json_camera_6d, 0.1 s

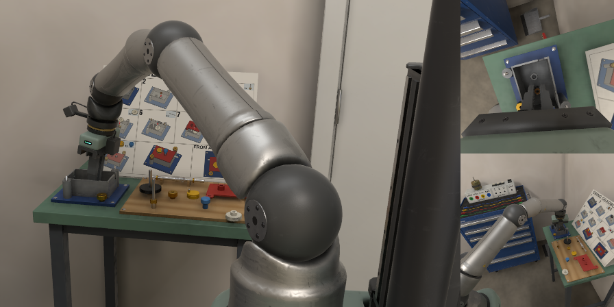R -322 60 1285, -21 92 32, 26 -26 93, 11. Base. Camera 502, 4 -95 -31
{"arm": {"position": [-0.322, 0.060, 1.285], "rotation": [-0.942, -0.282, 0.181, 0.257, -0.264, 0.930], "gripper": 0.011}, "base": [0.000, 0.000, 0.000]}

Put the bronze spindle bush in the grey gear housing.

{"arm": {"position": [-0.319, 0.059, 1.284], "rotation": [-0.905, -0.416, 0.092, 0.220, -0.271, 0.937], "gripper": 0.008}, "base": [0.000, 0.000, 0.000]}
